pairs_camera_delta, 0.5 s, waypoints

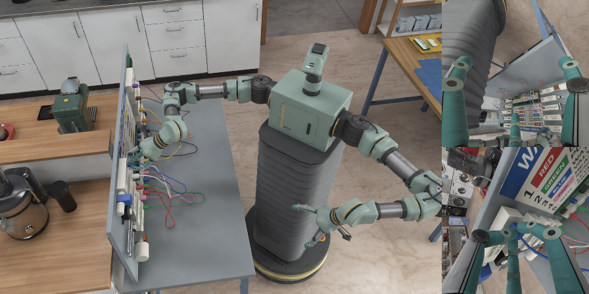R -347 62 1438, -75 52 40, 64 45 62, 6, tips 0 -4 140, 14 3 144, -14 3 144. L 330 283 1352, -38 32 87, -21 88 -42, 142, tips 0 82 147, 71 -41 147, -71 -41 147. Base. Camera 1491, -4 -67 -74

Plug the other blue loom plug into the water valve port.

R: position x=+0 y=-1 z=+0 rotation rx=+0.0 ry=+0.0 rz=+0.1 grip=+19 thumb thumb_x=+0 thumb_y=-10 thumb_z=+4 index index_x=+5 index_y=+6 index_z=+1 middle middle_x=-7 middle_y=+7 middle_z=+1 | L: position x=+0 y=-1 z=+0 | base forward=+0 left=+0 turn_left=+0.0
